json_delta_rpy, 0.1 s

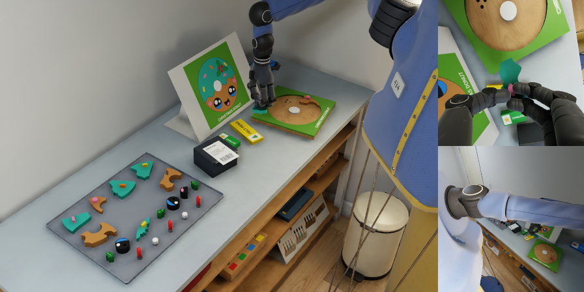R 314 -666 125, 0 3 -100, -28 96 3, 0, tips 0 -12 159, 15 12 161, -15 3 158. Camera 851 949 1276, -18 -76 -63, -98 22 1

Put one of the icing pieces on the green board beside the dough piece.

{"arm": {"position": {"x": -23.9, "y": -15.2, "z": -0.2}, "rotation": {"roll": 0.0, "pitch": -0.2, "yaw": 1.0}}}
